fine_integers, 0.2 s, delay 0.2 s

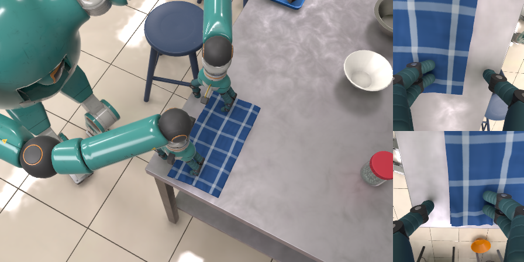R 581 112 778, 0 0 -100, 93 38 0, 72, tips 0 -45 146, 12 43 147, -12 44 146. L 507 311 778, -1 -1 -100, -93 -37 2, 71, tips 0 45 146, 12 -42 146, -12 -43 147. Camera 852 -93 1723, -29 29 -91, 70 72 0
58082,11153,77770,-17504,-26050,29,7171,0,-4525,14564,1151,4314,14650,-1152,4398,14640,50736,31096,77830,25872,-17580,-131,7064,0,4537,14560,1152,-4170,14646,-1151,-4304,14659

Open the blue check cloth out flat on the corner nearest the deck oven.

58085,11147,77762,-17494,-26050,39,7176,0,-4467,14570,1152,4379,14657,-1151,4402,14648,50753,31107,77763,25836,-17540,-191,7295,0,4470,14544,1151,-4477,14646,-1151,-4401,14670
